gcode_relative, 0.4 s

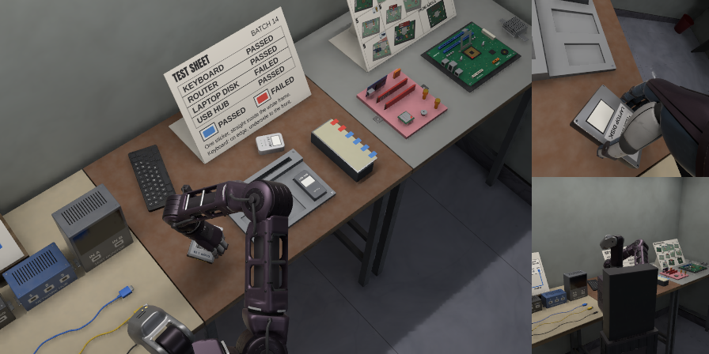R 470 -171 889, 29 17 -94, -54 -79 -31, 65, tips 13 1 105, 17 79 106, 3 79 105, -10 79 102, -24 77 91. Base. Camera -405 4 2430, 53 -21 -82, -40 -92 -2

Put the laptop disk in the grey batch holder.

G91 G1 X-6.6 Y5.2 Z0.8 A7.0 B7.1 C-27.6 S50.6
